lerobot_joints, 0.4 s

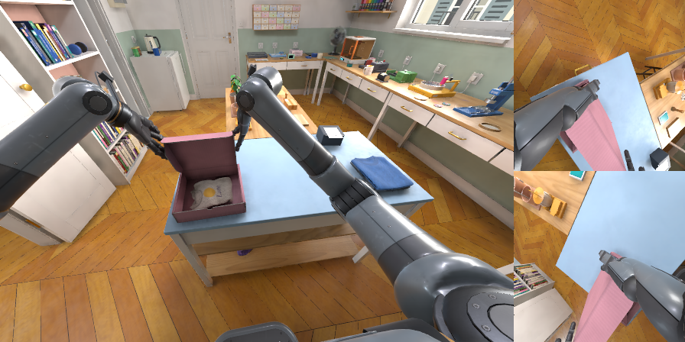R joints 57 24 -26 96 55 -89 151, 671 32 300, 30 90 -31, 25 -39 -88, 17, tips 58 103 74, 31 120 117, 6 153 101, -22 145 97. L joints 51 65 -28 103 88 -75 141, 665 178 299, 35 -88 -31, -21 -40 89, 17, tips 58 -103 74, 31 -120 116, 6 -153 101, -22 -146 95. Torso joints 579. Base. Head -9 43. Camera 132 -12 579, 72 -11 -68, -15 -99 0
{"right_j1.pos": 57.2, "right_j2.pos": 24.1, "right_j3.pos": -26.3, "right_j4.pos": 96.2, "right_j5.pos": 54.8, "right_j6.pos": -89.4, "right_j7.pos": 150.8, "right_grip.pos": 18, "right_thumb_x.pos": 58.2, "right_thumb_y.pos": 103.1, "right_thumb_z.pos": 73.5, "right_index_x.pos": 30.6, "right_index_y.pos": 120.0, "right_index_z.pos": 116.7, "right_middle_x.pos": 5.6, "right_middle_y.pos": 153.2, "right_middle_z.pos": 101.3, "right_ring_x.pos": -21.9, "right_ring_y.pos": 144.6, "right_ring_z.pos": 97.1, "left_j1.pos": 50.9, "left_j2.pos": 64.5, "left_j3.pos": -28.1, "left_j4.pos": 102.9, "left_j5.pos": 87.7, "left_j6.pos": -74.6, "left_j7.pos": 141.4, "left_grip.pos": 18, "left_thumb_x.pos": 57.7, "left_thumb_y.pos": -102.9, "left_thumb_z.pos": 74.1, "left_index_x.pos": 30.6, "left_index_y.pos": -119.7, "left_index_z.pos": 116.5, "left_middle_x.pos": 5.6, "left_middle_y.pos": -153.2, "left_middle_z.pos": 101.4, "left_ring_x.pos": -22.0, "left_ring_y.pos": -145.6, "left_ring_z.pos": 94.8, "t1.pos": 579.2, "forward.pos": 0.0, "left.pos": 0.0, "turn_left.pos": 0.0, "pan.pos": -8.6, "tilt.pos": 43.0}

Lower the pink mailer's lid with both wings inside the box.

{"right_j1.pos": 51.3, "right_j2.pos": 25.2, "right_j3.pos": -27.0, "right_j4.pos": 104.3, "right_j5.pos": 51.3, "right_j6.pos": -87.4, "right_j7.pos": 152.5, "right_grip.pos": 18, "right_thumb_x.pos": 58.9, "right_thumb_y.pos": 103.3, "right_thumb_z.pos": 73.5, "right_index_x.pos": 30.7, "right_index_y.pos": 119.8, "right_index_z.pos": 116.8, "right_middle_x.pos": 5.6, "right_middle_y.pos": 152.5, "right_middle_z.pos": 101.9, "right_ring_x.pos": -21.7, "right_ring_y.pos": 144.5, "right_ring_z.pos": 96.5, "left_j1.pos": 44.0, "left_j2.pos": 69.0, "left_j3.pos": -26.1, "left_j4.pos": 111.1, "left_j5.pos": 86.4, "left_j6.pos": -68.4, "left_j7.pos": 143.1, "left_grip.pos": 18, "left_thumb_x.pos": 58.4, "left_thumb_y.pos": -103.2, "left_thumb_z.pos": 74.5, "left_index_x.pos": 30.5, "left_index_y.pos": -119.8, "left_index_z.pos": 116.4, "left_middle_x.pos": 5.6, "left_middle_y.pos": -152.9, "left_middle_z.pos": 101.7, "left_ring_x.pos": -21.6, "left_ring_y.pos": -144.0, "left_ring_z.pos": 96.8, "t1.pos": 578.9, "forward.pos": -0.1, "left.pos": 0.0, "turn_left.pos": 0.0, "pan.pos": -8.7, "tilt.pos": 43.0}
